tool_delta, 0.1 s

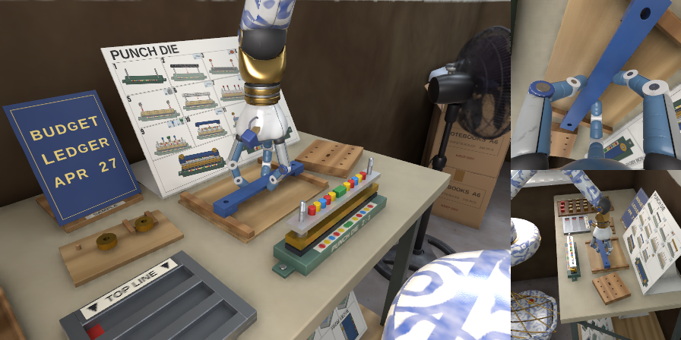R 8 287 535, -1 100 0, -73 0 68, 42, tips 0 -21 145, 28 17 147, -28 17 147. Base. Camera 1126, -1 44 90, 100 2 0

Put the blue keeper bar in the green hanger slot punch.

R500498490500500500485t500513494i498489497m507486496 B500500500
